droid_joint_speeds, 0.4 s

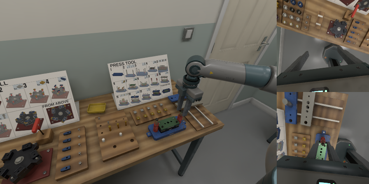R joints 86 75 -86 120 -91 91 -44, 478 -432 933, 0 0 -100, -100 2 0, 35. L joints 113 76 -81 128 -65 111 -99, 391 401 1126, 0 0 -100, 41 -91 0, 128. Torso joints 681. Base. Camera 134 -35 1420, 73 -31 -61, -39 -92 0

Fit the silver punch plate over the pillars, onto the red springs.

[0.04, 0.01, 0.02, -0.50, 0.00, 0.05, -0.45, 0.72, -0.01, 0.00, 0.00, 0.00, -0.01, -0.01, 0.00, 0.00, 0.004, 0.000, 0.000, 0.000]
